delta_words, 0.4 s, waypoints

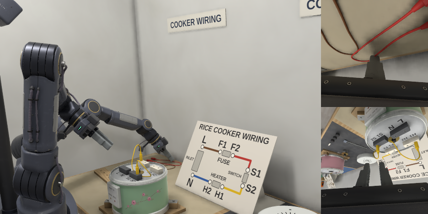R -203 322 1145, 71 71 -6, 7 2 100, 20. L 17 583 1724, 59 81 0, 0 0 100, 0. Base. Camera 606, -1 17 98, 100 7 0

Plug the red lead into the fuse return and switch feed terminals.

R right 9 up 7 away 2 tipnear 1 ccw 14 tipleft 1 open 6 L left 6 up 94 near 17 ccw 1 B500500500
